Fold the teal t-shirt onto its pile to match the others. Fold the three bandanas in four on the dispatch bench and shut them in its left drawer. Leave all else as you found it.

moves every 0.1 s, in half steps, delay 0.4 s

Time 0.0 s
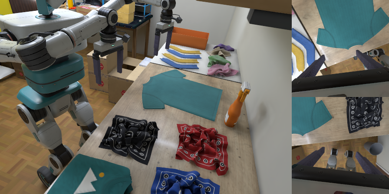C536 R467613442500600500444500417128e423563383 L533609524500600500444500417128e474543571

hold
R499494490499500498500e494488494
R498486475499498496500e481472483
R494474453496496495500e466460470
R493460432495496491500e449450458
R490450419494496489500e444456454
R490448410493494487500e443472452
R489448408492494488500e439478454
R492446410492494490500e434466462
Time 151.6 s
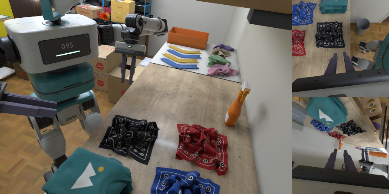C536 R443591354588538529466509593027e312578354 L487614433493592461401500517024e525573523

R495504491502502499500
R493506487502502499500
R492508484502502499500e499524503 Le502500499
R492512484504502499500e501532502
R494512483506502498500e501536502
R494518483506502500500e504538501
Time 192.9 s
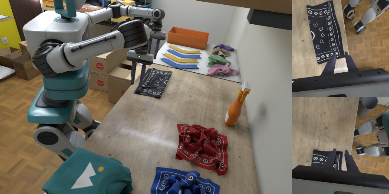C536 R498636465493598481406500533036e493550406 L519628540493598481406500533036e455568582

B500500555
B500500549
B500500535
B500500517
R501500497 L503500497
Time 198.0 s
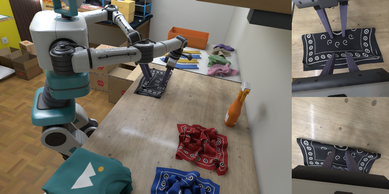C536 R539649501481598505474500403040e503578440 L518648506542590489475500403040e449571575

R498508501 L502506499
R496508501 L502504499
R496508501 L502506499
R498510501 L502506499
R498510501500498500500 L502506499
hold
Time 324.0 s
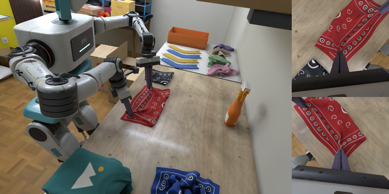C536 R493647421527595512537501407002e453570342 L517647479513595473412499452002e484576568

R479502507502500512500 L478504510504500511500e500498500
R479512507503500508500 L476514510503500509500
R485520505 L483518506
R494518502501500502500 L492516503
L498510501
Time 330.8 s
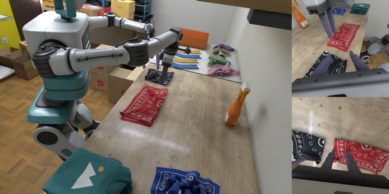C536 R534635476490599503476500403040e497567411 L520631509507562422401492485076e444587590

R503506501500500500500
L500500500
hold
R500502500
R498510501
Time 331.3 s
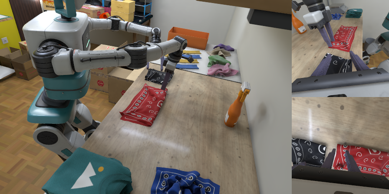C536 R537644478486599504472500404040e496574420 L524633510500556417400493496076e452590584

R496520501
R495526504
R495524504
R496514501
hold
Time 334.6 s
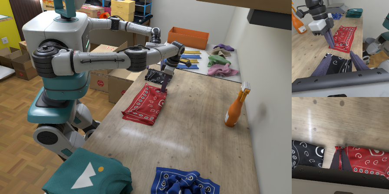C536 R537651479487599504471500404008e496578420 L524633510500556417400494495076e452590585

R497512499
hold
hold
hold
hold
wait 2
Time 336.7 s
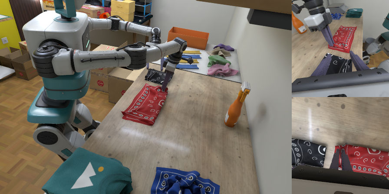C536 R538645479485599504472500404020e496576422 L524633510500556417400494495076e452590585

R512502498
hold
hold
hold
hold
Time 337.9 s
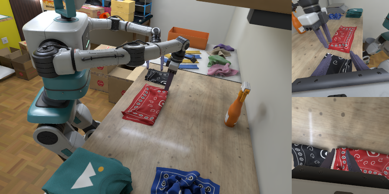C536 R543646480488599503470500405044e494576427 L524633510500556417400494495076e452590585

hold
hold
hold
hold
R500504500
R500508500
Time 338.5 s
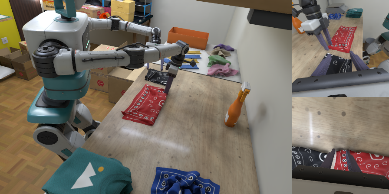C536 R543650480489599504469501405044e494579428 L524633510500556417400494495076e452590585

R500510500
R500508500
R501512502
hold
R500512500
hold
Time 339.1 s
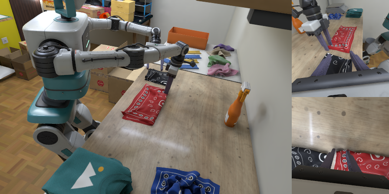C536 R543651480489599504469500405044e494579428 L524633510500556417400494495076e452590585

hold
R501512502500500500491
hold
hold
hold
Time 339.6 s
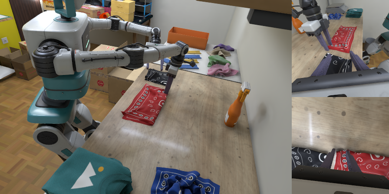C536 R543651480489599504469500405044e494579429 L524633510500556417400494495076e452590585

R501510502503500501491
hold
R501512502503498501491
hold
R499512503502500499492
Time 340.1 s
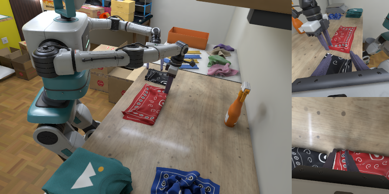C536 R543651480489599503469499405027e493579430 L524633510500556417400494495076e452590585

hold
R501512502501500502495
hold
R498512501501500502497
hold
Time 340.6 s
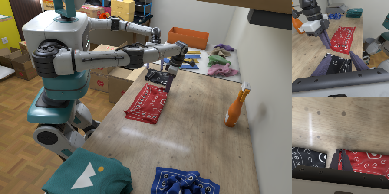C536 R543651480490599503469500405011e494579429 L524633510500556417400494495076e452590585

hold
hold
R498510501
hold
hold
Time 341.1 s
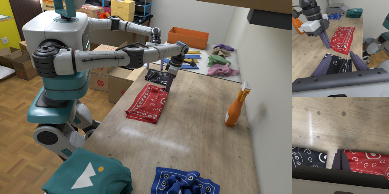C536 R543651480489599504469500405003e494579429 L524633510500556417400494495076e452590585

R497498499
R495490498
R494476494
R489462493501498502500
R487452492501498504500
R484450491501500504500
R483450489501502504500
R481450490501502504500
R480450492501502504500
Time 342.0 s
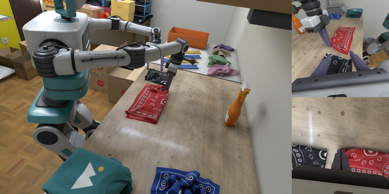C536 R541645479488599504470500405003e495575424 L524633510500556417400494495076e452590585

R482450491501502504500
R482452491502502506500
R480452492
R482454491499502504500
R485456493
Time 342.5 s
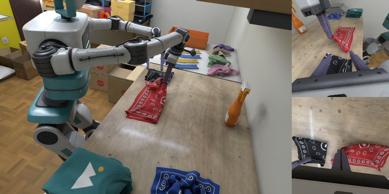C536 R537632477486599505469501405003e496569418 L524633510500556417400494495076e452590585

R487468494501500504500
R490478497
R495490498
hold
hold
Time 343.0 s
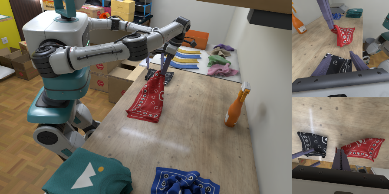C536 R532619474482598506467500405003e496563414 L524633510500556417400494495076e452590585

hold
hold
hold
R501502502
hold
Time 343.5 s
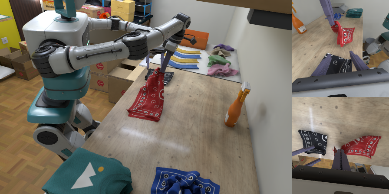C536 R531616474481598507468500405003e496561413 L524633510500556417400494495076e452590585

hold
hold
hold
hold
hold
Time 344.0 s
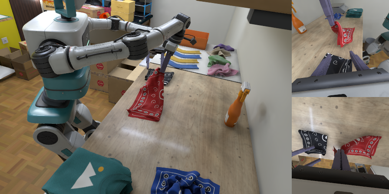C536 R531617474481598507468500405003e496562413 L524633510500556417400494495076e452590585

hold
hold
hold
hold
R499500503500502500500 L499500498500506500500
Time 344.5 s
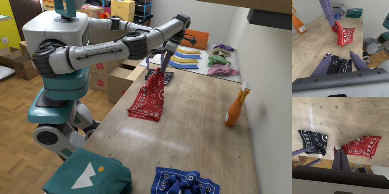C536 R531617474481598507468500405003e496562413 L524633510500556417400494495076e452590585

R498502507 L501500496500512500500
R496506514 L502500495500518500500
R495508517 L502502493500524500500
R495508517 L500502494500526500500
R496506514 L500502494503524501500
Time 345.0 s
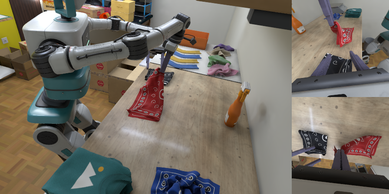C536 R531617474481598507467500406003e496562413 L524633509498556417400494498076e452590584

R497506516 L502502493503524501500
R497506516 L502502493502524499500
R496506514498502501500 L501502496502520499500
R497504510 L501502497502516499500
R498502505500500500500
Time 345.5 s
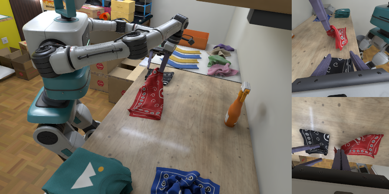C536 R530618479481598507467500406003e495562416 L524633508480557420402493520076e463591574

L500500500500502500500
hold
L500500500
hold
hold
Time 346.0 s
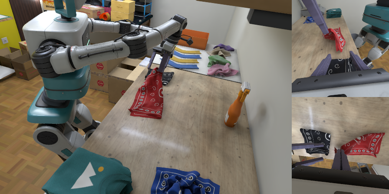C536 R529620481481598506466500406003e495563419 L525633507469558424406493534076e471590564

hold
hold
L496504489
L491508475
L487512464
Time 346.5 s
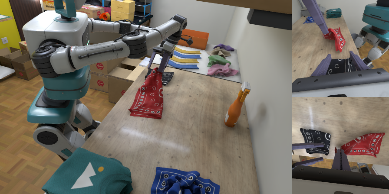C536 R529620481481598507466500406003e495563419 L525633507469557424406493534076e471590564

L485514457e498506505
L483514453e498502505
L483514453
L483514453501500502500
L486514454
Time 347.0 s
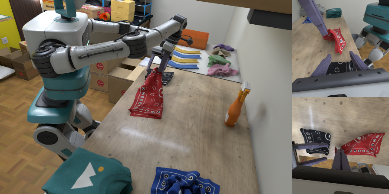C536 R529620481481598507466500406003e495563419 L523635501468557424406493534076e470591565

L488512460
L489510470
L495506485
hold
hold
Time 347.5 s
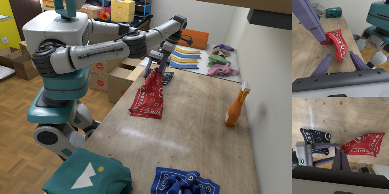C536 R529620481481598507466500406003e495563419 L518639488468558425406492534076e470593565

L500500500500500500491
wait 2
L500500500500500500491
hold
L500500500500500500491
hold
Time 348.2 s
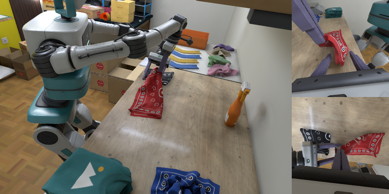C536 R529620481481598507466500406003e495563419 L517640485468557425406492534067e470594564

L501500502500500500491
hold
L500500500500500500491
hold
L500500500500500500491
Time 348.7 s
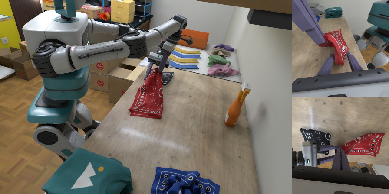C536 R529620481481598507466500406003e495563419 L517640485468557425406492534053e470594564

hold
L500500500500500500491
hold
L500500500500500500493
hold
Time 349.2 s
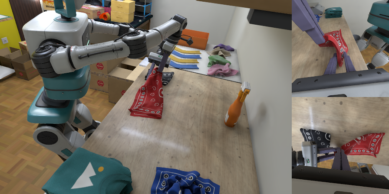C536 R529620481481598507466500406003e495563419 L517640485468557425406492534026e470594564

L500500500500500500496
hold
L500500500500500500497
hold
hold
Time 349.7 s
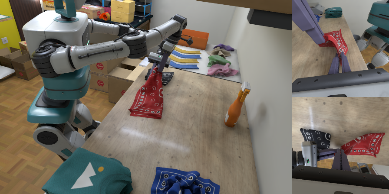C536 R529620481481598507466500406003e495563419 L517640485468557425406492534009e470594564

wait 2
R500498500500502500500 L501496502499500498500
R499494498500506500500 L501492502501498497500
R499492496500508500500 L503488503502498495500
R498490494500510500500 L504486505502498495500
R497488492500514500500 L505482507502498495500
R497486491499516498500 L505478507504498492500
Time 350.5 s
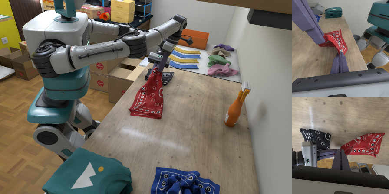C536 R529620481481598507466500406003e495563419 L517640485468557425406492534002e470594565

R497486491497518499500 L505476507506498492500
R497484491498520501500 L505474509506498492500e491474516
R496482489500522500500 L506470511505496490500
R495478487499524498500 L508466512504496488500
R495478487499524498500 L508464512504496488500
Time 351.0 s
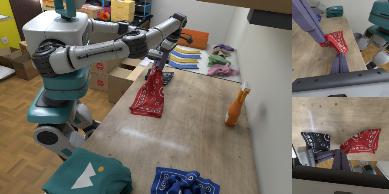C536 R529617480483598508456500410003e495561415 L518636487473561426405496532002e468592568

R495478487497526499500 L509464514507496489500
R495478485498526501500 L508464512507496489500
R495478485498526501500 L508462510506496487500
R495478485497526499500 L508464510506496487500
R496478482497526497500e491476475 L507464513506496487500e489472512
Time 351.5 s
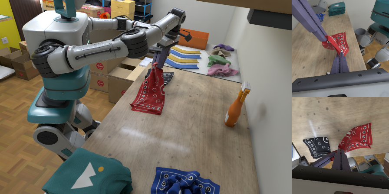C536 R528611476486598511438500422003e495558408 L520627490482567428404505528002e466585572

R498478482497524499500 L508464510507498489500e489472510
R498478482497524499500 L507464508507498489500e497474503
R498478482498526494500 L509462507507500489500e498476501
R498476484499524492500 L509462507507500489500e494472502
R497474484499524490500 L508460506508500487500e494474502
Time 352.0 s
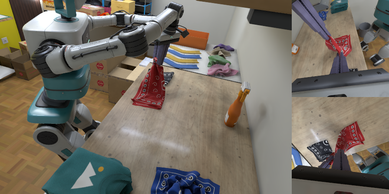C536 R526605473490599513420500439003e494553402 L522617492493573432404514525002e463578575

R497476484499524490500 L508460506508500487500e497476499
R499476485499524490500 L509458507507500489500
R499474485499522490500 L508460506507498489500
R497474486499524490500 L508458506507498489500
R497476486499524490500 L509458507507500489500
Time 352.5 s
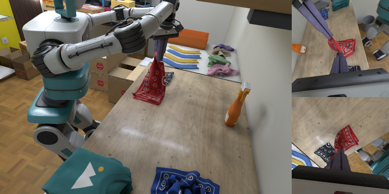C536 R525598471499599516409506460003e491548395 L524607492501578438406523526002e463571575

R499476485498524488500 L509458507507500489500
R498476484498524488500 L511458507508500487500
R497476484499524490500 L510458505509500488500
R497476484499524490500 L510458505507498489500e497468492
R498478484497524491500 L514458504506498487500
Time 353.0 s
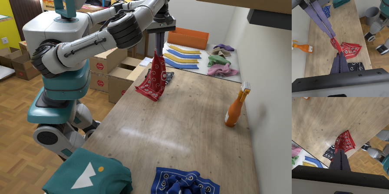C536 R524591470512598518403516481003e488542390 L526596492510582443409531528002e463565574

R498478482497524491500 L515458501504498486500
R500476481499524490500 L516458498502496487500
R503474480498524488500 L520456497502496487500
R507472476497520484500 L520456497502496487500
R512470475495514480500 L520460497502496487500
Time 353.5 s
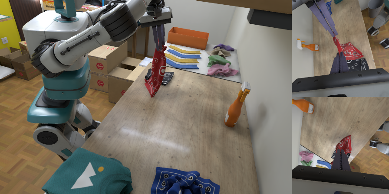C536 R523582468527595515404527505003e482534387 L529584490521584450413540530002e463556570

R515472476495510480500 L520464495500496489500
R517476475494510483500 L518466498500496489500
R515478476495510485500 L516470498500496489500
R514480478495508487500 L515472501501496491500
R512482479496508489500 L513476502500498494500e497484492
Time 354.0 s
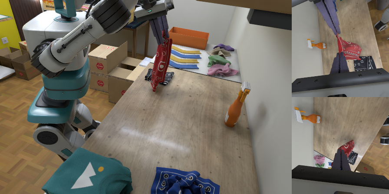C536 R524574465542590512410539520003e478530385 L533575488531582452417548529002e464552568

R510486480497508491500e486488496 L511478502500498494500
R509492482495506491500 L510484505500498494500
R507494485 L506488506
R506500487495504498500 L505492509499498498500
hold
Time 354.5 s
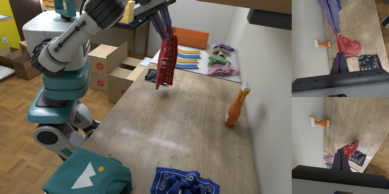C536 R527567461555583509418552526003e475526384 L536568485538580454421554528002e464548565

hold
R500504489
hold
hold
hold
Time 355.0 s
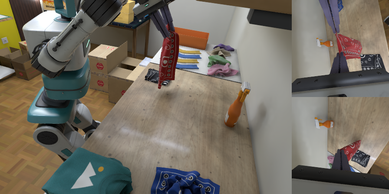C536 R529565460560580507422556527003e473525383 L537566484541579454422557527002e464547564

R502506493 L503496514 B500500499
R502506495496502501500 L503496516 B500500496
R502504495 L502498516500498500500 B500500493
R501504497496500501500 L502498518500496500500 B500500490
R501506502 L502496523 B500500487
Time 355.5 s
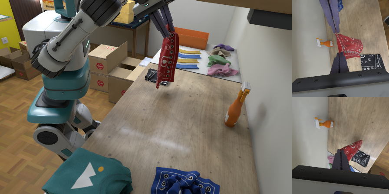C536 R529565460560580507422556527003e473525383 L537566484541579454422557527002e464547564

R502506506496498501500 L501496527500496500500 B500500484
R503504509494496502500 L499498532500494500500 B500500482
R503506514494496502500 L498498537498492501500 B500500481
R501506521496496501500 L497498541498492501500 B500500480
R502506523496496501500 L497498546500492500500 B500500478
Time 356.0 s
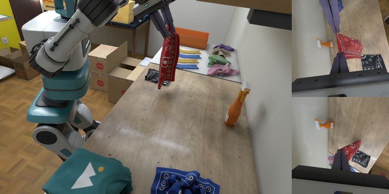C536 R528565458560580506423556529003e471525382 L538566482541579454423557529002e466547564

R502506525496496501500 L498498547500492500500 B500500477
R502504525496494501500 L498498547500492500500 B500500478
R503504527496494501500 L497498552501490502500 B500500478
R504506528496494501500 L497496552501490502500e476500529 B500500479
R503506527496494501500 L496498550500490500500 B500500480
